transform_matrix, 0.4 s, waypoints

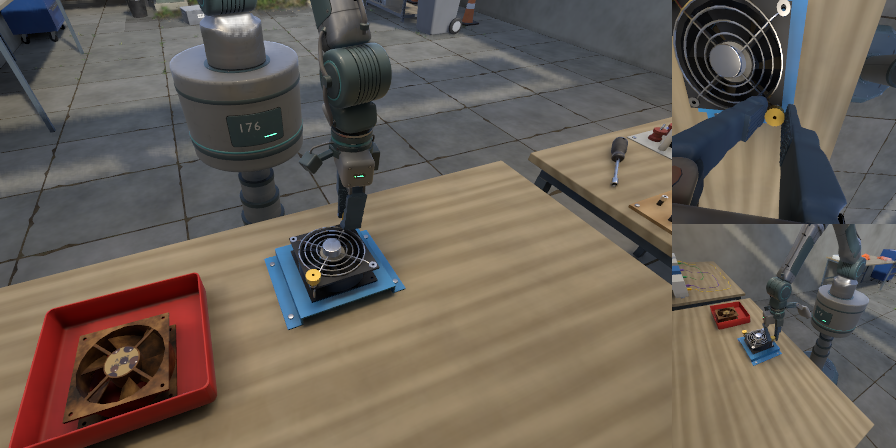R 595 65 80, -1 -1 -100, -98 22 0, 22. Camera 1027 -149 503, -67 30 -68, 40 92 1
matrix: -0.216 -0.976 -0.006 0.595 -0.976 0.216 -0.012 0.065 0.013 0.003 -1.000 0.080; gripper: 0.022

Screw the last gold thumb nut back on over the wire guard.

matrix: -0.904 -0.428 -0.006 0.601 -0.428 0.904 -0.002 0.073 0.007 0.001 -1.000 0.079; gripper: 0.000
